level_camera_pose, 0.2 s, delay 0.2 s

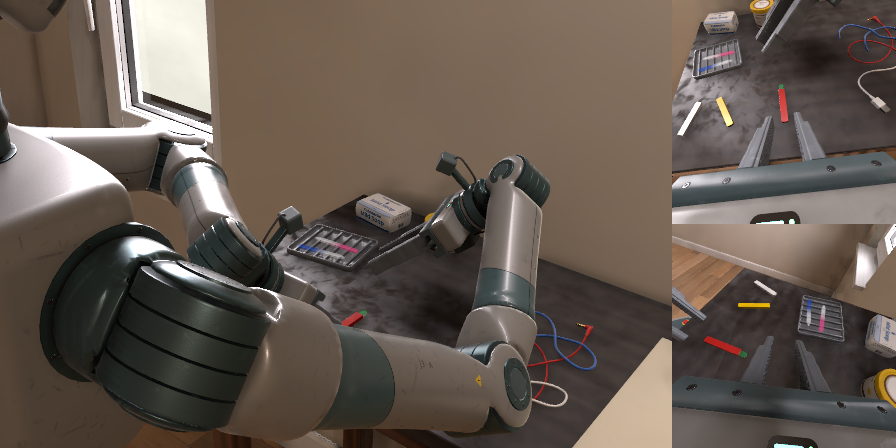R 88 652 1129, -69 65 31, 41 0 91, 36. L -10 672 982, 44 72 54, 78 0 -63, 35. Camera 714, 1 46 89, 100 -2 0
R522663532431565531541500591036 L497668495544572554578500437035

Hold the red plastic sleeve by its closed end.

L500672499544572553577500436030
